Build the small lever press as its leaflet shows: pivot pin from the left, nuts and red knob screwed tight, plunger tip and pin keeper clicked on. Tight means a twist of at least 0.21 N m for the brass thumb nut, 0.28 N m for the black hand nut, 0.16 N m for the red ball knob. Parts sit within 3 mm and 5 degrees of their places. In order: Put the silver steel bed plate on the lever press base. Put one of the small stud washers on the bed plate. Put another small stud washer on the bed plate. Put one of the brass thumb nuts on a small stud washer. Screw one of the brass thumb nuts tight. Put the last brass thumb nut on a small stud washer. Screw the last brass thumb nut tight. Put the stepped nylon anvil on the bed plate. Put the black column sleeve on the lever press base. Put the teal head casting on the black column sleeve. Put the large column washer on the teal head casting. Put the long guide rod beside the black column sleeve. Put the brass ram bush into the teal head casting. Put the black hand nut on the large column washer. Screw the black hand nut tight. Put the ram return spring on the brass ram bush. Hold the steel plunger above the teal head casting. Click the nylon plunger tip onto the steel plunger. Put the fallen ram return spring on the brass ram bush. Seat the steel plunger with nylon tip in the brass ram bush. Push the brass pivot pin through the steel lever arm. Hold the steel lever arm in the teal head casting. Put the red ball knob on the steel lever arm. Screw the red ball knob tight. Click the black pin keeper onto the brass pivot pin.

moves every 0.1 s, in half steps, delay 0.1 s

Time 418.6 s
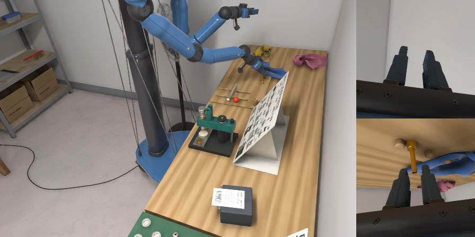C538 R610723622560577522465500594022e505656576 L604643675585518550449500586028e489678650

R500510500
hold
R498500499
hold
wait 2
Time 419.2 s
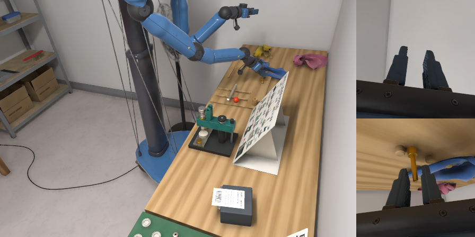C538 R610725622560577522465500594022e506655577 L604643675585518550449500586028e489678650

hold
R502500501
hold
R500500500
hold
hold
R500500500500500500478
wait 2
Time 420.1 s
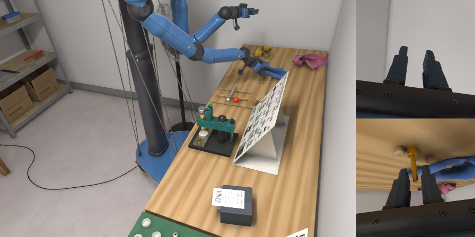C538 R611725622560577522465500594022e506655577 L604643675585518550449500586028e489678650

hold
hold
hold
hold
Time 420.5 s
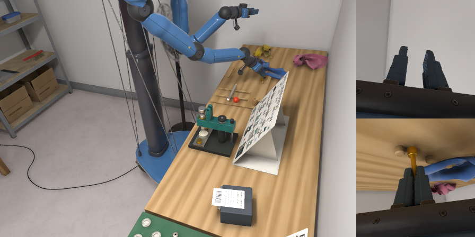C538 R611725622560577522465500594007e506655577 L604643675585518550449500586028e489678650

hold
R498484499 L507506490496506509503
R498468499 L515516478490514520500
R495448493509502500500 L521528457484524532500
R485432484520504501500 L521536434480534546500
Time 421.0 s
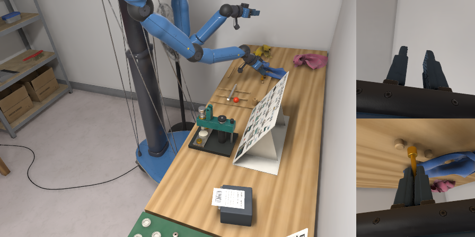C538 R610720622560577523466499594007e505656576 L606646672586529543455499589031e492678650

R468430469538508505500 L513538418476544549500
R454430458556512507500 L503540406473552547500
R443428448569514509500 L490538397472556544500
R441426443575514510500 L476536393470558539500
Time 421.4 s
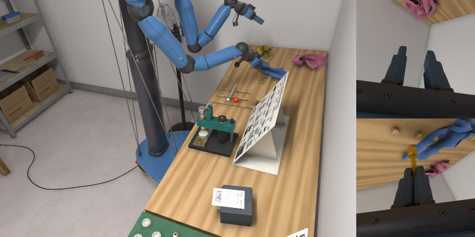C538 R603704614559568543474466590007e494666566 L609655653578563505488507599031e508678650

R440426440578514509500 L465534394469560532500
R440426440578516509500 L458532395465562525500
R441426438578516509500 L452530401462564519500
R442426436578516509500 L447526408459564511500
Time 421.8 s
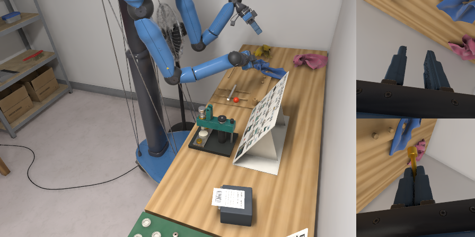C538 R589688601561541568488420559007e477675554 L601662629553573457530532590031e514676651

R444428437573516509500 L444524418454560502500
R449434440567514508500 L441522429450558498500
R463450453553510506500 L442518445449554491500
R477468469536508504500 L445516458447550485500
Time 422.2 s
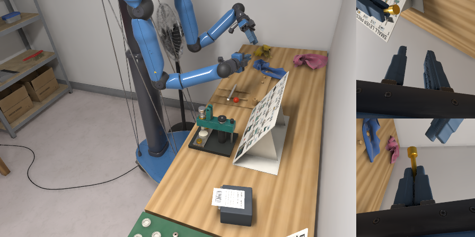C538 R578673587567508573498401512007e460678551 L589667612523551417564556552031e508678651

R490484484519506502500 L450516476445544480500
L453514486444538477500
R502502501 L462510482455528478500
L473506474468518484500
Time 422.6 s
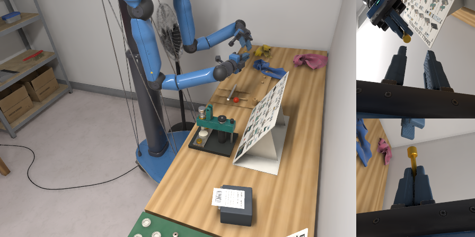C538 R576670584570500572500400500007e456678551 L578670607499511401583556505031e502678651

R500500500 L484502470482510491500
L491500473493504497500
L496500485
L500500496
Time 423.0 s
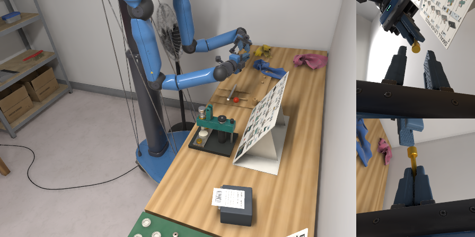C538 R576671584570500572500400500007e456678551 L575670600493499400586550493031e500678650

hold
hold
hold
L498500490
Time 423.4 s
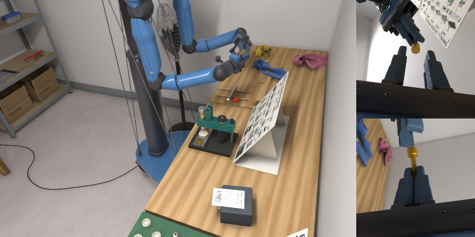C538 R576671584570500572500400501007e456678551 L575670600493499400586550493031e500678650

L498500481500502500500
L498498472
L498498468498502499500
L497500474
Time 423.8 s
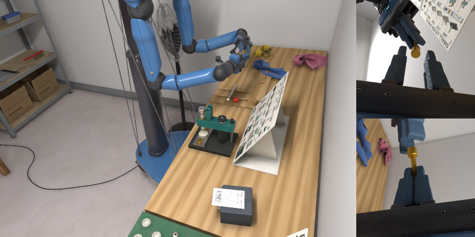C538 R576671584570500572500400501007e456678551 L575670596492499400586550492031e500678650

L498500481
hold
hold
hold
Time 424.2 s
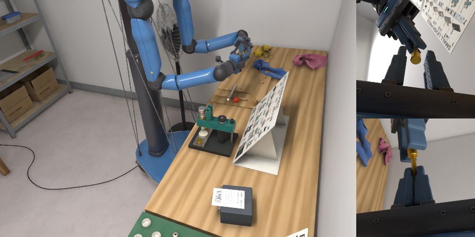C538 R576671584570500572500400501007e456678551 L574670592491499400586550492031e500678650

hold
L500498500501500498469
hold
L500500500500500500500
hold
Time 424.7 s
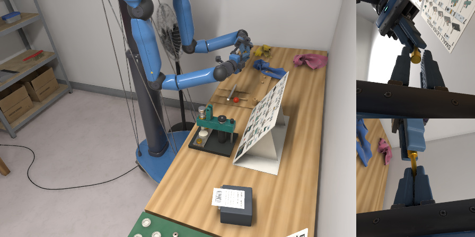C538 R576671584570500572500400501007e456678551 L575670592491499400587549492016e500678650

hold
hold
R500498500503498499500
hold
hold
